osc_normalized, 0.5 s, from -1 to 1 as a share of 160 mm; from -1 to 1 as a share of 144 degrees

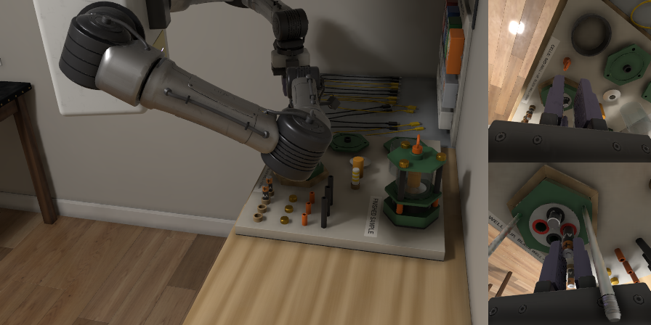R 402 64 107, 0 0 -100, 76 -65 0, 13. L 380 245 193, 0 0 -100, 99 10 0, 17. Base. Camera 339 -1117 728, -6 87 -48, 100 4 -6

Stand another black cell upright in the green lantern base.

[-0.012, -0.007, 0.000, 0.002, 0.000, 0.000, 1.00, 0.000, 0.000, 0.000, 0.000, 0.000, 0.000, 0.65, 0.000, 0.000, 0.000]
